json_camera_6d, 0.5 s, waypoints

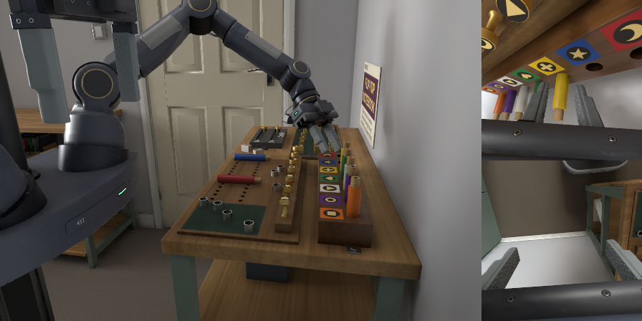R -141 -62 337, 3 95 32, 22 -31 92, 110. L 223 -32 844, 34 88 -34, 86 -14 50, 32. Base. Camera 1136, -3 -95 -32
{"right": {"position": [-0.141, -0.062, 0.337], "rotation": [-0.976, -0.042, 0.214, 0.216, -0.313, 0.925], "gripper": 0.110}, "left": {"position": [0.223, -0.032, 0.844], "rotation": [-0.388, 0.462, 0.797, 0.856, -0.141, 0.498], "gripper": 0.032}, "base": [0.000, 0.000, 0.000]}

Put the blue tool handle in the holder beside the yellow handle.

{"right": {"position": [-0.141, -0.061, 0.337], "rotation": [-0.976, -0.038, 0.214, 0.215, -0.314, 0.925], "gripper": 0.110}, "left": {"position": [0.169, -0.056, 0.898], "rotation": [-0.739, 0.041, 0.673, 0.668, -0.086, 0.739], "gripper": 0.032}, "base": [0.000, 0.000, 0.000]}
